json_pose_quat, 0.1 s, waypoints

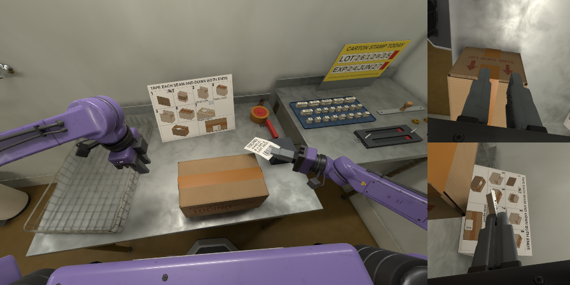R 424 -247 234, 50 85 -16, 7 14 99, 0. L 372 191 287, -1 -11 -99, 100 2 -2, 22. Base. Head -4 54. Camera 123 -5 732, 59 -4 -81, -7 -100 0
{"right": {"position": [0.424, -0.247, 0.234], "rotation": [0.172, 0.194, 0.737, 0.625], "gripper": 0.000}, "left": {"position": [0.372, 0.191, 0.287], "rotation": [0.034, 0.697, 0.715, -0.045], "gripper": 0.022}, "base": [0.000, 0.000, 0.000], "head": [-0.069, 0.944]}

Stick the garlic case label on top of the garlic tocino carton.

{"right": {"position": [0.381, -0.150, 0.248], "rotation": [-0.002, 0.021, 0.790, 0.613]}, "left": {"position": [0.346, 0.113, 0.267], "rotation": [0.055, 0.692, 0.716, -0.073], "gripper": 0.028}, "base": [-0.001, 0.000, -0.001], "head": [-0.061, 0.940]}
